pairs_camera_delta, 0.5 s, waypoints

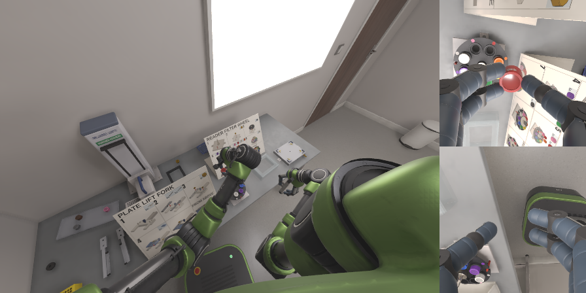R 348 222 795, -15 62 77, 48 73 -49, 32, tips 0 -25 146, 12 24 146, -12 24 146. L 19 113 728, -16 57 81, -60 -71 38, 16, tips 0 17 145, 12 -16 147, -12 -16 146. Base. Camera 1678, 0 -64 -77

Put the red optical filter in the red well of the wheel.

R: position x=+0 y=+0 z=+0 thumb thumb_x=+0 thumb_y=-1 thumb_z=-1 index index_x=+0 index_y=+0 index_z=+0 middle middle_x=+0 middle_y=+0 middle_z=+0 | L: position x=+22 y=+91 z=+93 rotation rx=-3.3 ry=-2.3 rz=-16.8 grip=-15 thumb thumb_x=+0 thumb_y=-8 thumb_z=-3 index index_x=+0 index_y=+8 index_z=-3 middle middle_x=+0 middle_y=+6 middle_z=-2 | base forward=+0 left=+0 turn_left=+0.0
